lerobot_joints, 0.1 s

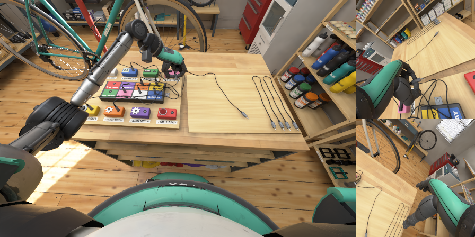R joints 108 50 -59 80 -108 98 -155, 572 -301 426, 0 0 -100, 100 0 0, 96, tips 15 -12 123, 21 106 124, 4 106 125, -13 107 122, -28 104 102. L joints 57 25 -41 86 74 -78 -36, 545 36 106, 2 -7 -100, -25 97 -7, 1, tips 19 -35 106, 19 -57 108, 6 -45 62, -10 -43 56, -22 -42 51. Torso joints 251. Base. Head 3 53. Camera 123 4 467, 51 3 -86, 5 -100 -1
{"right_j1.pos": 108.3, "right_j2.pos": 49.7, "right_j3.pos": -58.6, "right_j4.pos": 80.4, "right_j5.pos": -108.0, "right_j6.pos": 98.1, "right_j7.pos": -155.1, "right_grip.pos": 100, "right_thumb_x.pos": 14.9, "right_thumb_y.pos": -12.0, "right_thumb_z.pos": 123.1, "right_index_x.pos": 21.1, "right_index_y.pos": 105.6, "right_index_z.pos": 124.2, "right_middle_x.pos": 3.9, "right_middle_y.pos": 106.3, "right_middle_z.pos": 125.3, "right_ring_x.pos": -12.5, "right_ring_y.pos": 106.7, "right_ring_z.pos": 121.6, "right_little_x.pos": -28.1, "right_little_y.pos": 104.4, "right_little_z.pos": 102.2, "left_j1.pos": 57.0, "left_j2.pos": 25.1, "left_j3.pos": -41.2, "left_j4.pos": 86.4, "left_j5.pos": 73.9, "left_j6.pos": -77.7, "left_j7.pos": -35.9, "left_grip.pos": 1, "left_thumb_x.pos": 18.6, "left_thumb_y.pos": -35.2, "left_thumb_z.pos": 105.5, "left_index_x.pos": 18.6, "left_index_y.pos": -56.9, "left_index_z.pos": 107.9, "left_middle_x.pos": 6.0, "left_middle_y.pos": -45.2, "left_middle_z.pos": 62.1, "left_ring_x.pos": -9.9, "left_ring_y.pos": -42.8, "left_ring_z.pos": 55.5, "left_little_x.pos": -22.1, "left_little_y.pos": -41.8, "left_little_z.pos": 50.8, "t1.pos": 251.1, "forward.pos": 0.0, "left.pos": 0.0, "turn_left.pos": 0.0, "pan.pos": 2.9, "tilt.pos": 52.7}

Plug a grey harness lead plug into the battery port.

{"right_j1.pos": 108.2, "right_j2.pos": 49.7, "right_j3.pos": -58.6, "right_j4.pos": 80.5, "right_j5.pos": -108.0, "right_j6.pos": 98.1, "right_j7.pos": -155.1, "right_grip.pos": 100, "right_thumb_x.pos": 14.9, "right_thumb_y.pos": -12.0, "right_thumb_z.pos": 123.1, "right_index_x.pos": 21.1, "right_index_y.pos": 105.6, "right_index_z.pos": 124.2, "right_middle_x.pos": 3.9, "right_middle_y.pos": 106.3, "right_middle_z.pos": 125.3, "right_ring_x.pos": -12.6, "right_ring_y.pos": 106.7, "right_ring_z.pos": 121.6, "right_little_x.pos": -28.2, "right_little_y.pos": 104.3, "right_little_z.pos": 102.2, "left_j1.pos": 58.6, "left_j2.pos": 27.8, "left_j3.pos": -39.3, "left_j4.pos": 84.5, "left_j5.pos": 73.7, "left_j6.pos": -75.7, "left_j7.pos": -45.7, "left_grip.pos": 0, "left_thumb_x.pos": 19.2, "left_thumb_y.pos": -40.9, "left_thumb_z.pos": 102.8, "left_index_x.pos": 19.5, "left_index_y.pos": -51.7, "left_index_z.pos": 105.4, "left_middle_x.pos": 6.0, "left_middle_y.pos": -44.8, "left_middle_z.pos": 62.6, "left_ring_x.pos": -10.0, "left_ring_y.pos": -43.0, "left_ring_z.pos": 55.3, "left_little_x.pos": -21.7, "left_little_y.pos": -41.5, "left_little_z.pos": 51.2, "t1.pos": 251.1, "forward.pos": -0.1, "left.pos": 0.1, "turn_left.pos": 0.0, "pan.pos": 2.9, "tilt.pos": 52.7}
